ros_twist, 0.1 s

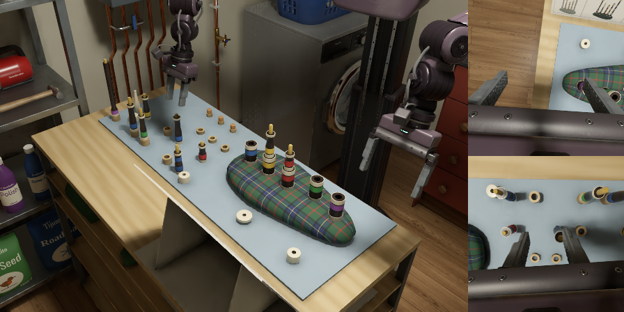R 526 -397 194, 26 -2 -96, -10 -99 0, 47. L 611 300 290, 34 -5 -94, -15 -99 -1, 110. Base. Camera 1389 499 903, -63 -49 -60, -61 79 0

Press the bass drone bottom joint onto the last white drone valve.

right_twist: {linear: {x: 0.030, y: -0.228, z: -0.017}, angular: {x: -0.04, y: -0.08, z: -0.48}}
right_gripper: {position: 0.047}
left_twist: {linear: {x: 0.003, y: -0.003, z: -0.001}, angular: {x: 0.00, y: 0.00, z: 0.00}}
left_gripper: {position: 0.110}
cmd_vel: {linear: {x: 0.000, y: 0.000}, angular: {z: 0.00}}
